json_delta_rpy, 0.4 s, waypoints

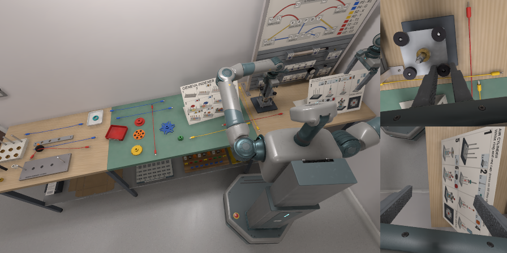R 484 -472 346, 0 0 -100, 100 0 0, 128. L 593 -36 159, 0 0 -100, -98 -18 0, 25. Base. Camera -378 445 1192, 58 6 -82, -2 -100 -8

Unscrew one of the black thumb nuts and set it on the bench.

{"right": {"position": {"x": 0.2, "y": -0.2, "z": 0.0}}, "left": {"position": {"x": 0.0, "y": -0.2, "z": -0.1}, "rotation": {"roll": 0.1, "pitch": 0.0, "yaw": 58.9}, "grip": 0.00}}
